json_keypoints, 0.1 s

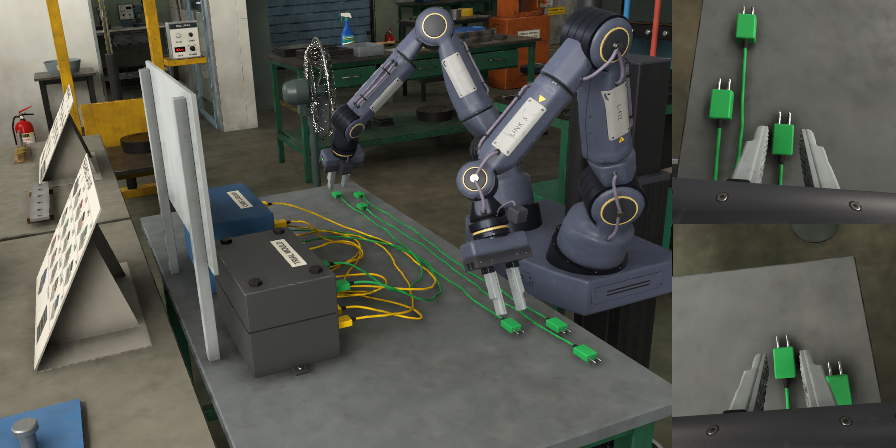R 374 -505 890, -1 -50 -87, -100 2 0, 29. L 387 333 892, 1 50 -87, 100 -3 0, 29. Camera 1033 1238 1456, -33 -88 -35, -93 37 -6
{"right": {"points": [375.0, -445.2, 994.5, 398.2, -505.6, 890.5, 349.3, -504.5, 890.5]}, "left": {"points": [385.7, 273.5, 996.4, 411.5, 332.7, 892.4, 362.7, 334.0, 892.4]}}

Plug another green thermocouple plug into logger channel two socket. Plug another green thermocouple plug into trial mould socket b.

{"right": {"points": [375.9, -445.6, 985.8, 399.3, -505.8, 881.8, 350.5, -505.0, 881.8]}, "left": {"points": [386.2, 273.1, 987.0, 411.4, 332.5, 883.0, 362.7, 333.5, 883.1]}}
